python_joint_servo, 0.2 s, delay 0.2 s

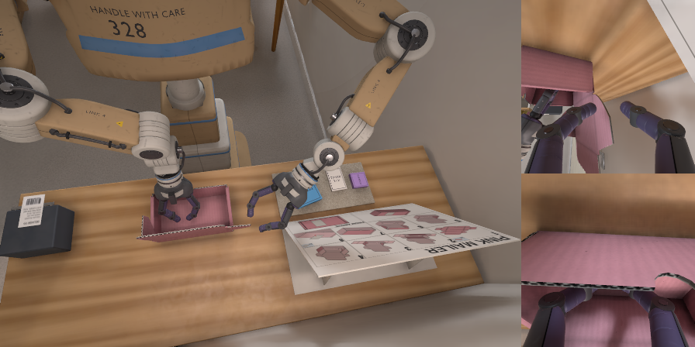R joints 82 -8 -114 79 -66 -29 88, 426 -33 19, 42 -1 -91, 0 100 -1, 14, tips 0 -15 145, 0 16 146. L joints 78 51 -110 97 -10 6 -19, 482 166 106, 40 -71 -58, 87 49 0, 30, tips 0 24 146, 0 -23 147. Torso joints 564. Base. Camera 618 104 754, -37 13 -92, 16 98 7
right.servo_j([1.438, -0.140, -1.991, 1.387, -1.149, -0.501, 1.541])
right.gripper.move(0.014)
right.move_thumb(0.000, -0.015, 0.145)
right.move_index(0.000, 0.016, 0.146)
left.servo_j([1.367, 0.890, -1.917, 1.689, -0.168, 0.109, -0.323])
left.gripper.move(0.030)
left.move_thumb(0.000, 0.024, 0.146)
left.move_index(0.000, -0.023, 0.147)
torso.move(0.564)
base.move(0.000, 0.000, 0.000)

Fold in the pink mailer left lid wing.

right.servo_j([1.438, -0.140, -1.989, 1.387, -1.151, -0.501, 1.540])
right.gripper.move(0.040)
right.move_thumb(0.000, -0.031, 0.150)
right.move_index(0.000, 0.024, 0.148)
left.servo_j([1.369, 0.891, -1.916, 1.691, -0.170, 0.108, -0.322])
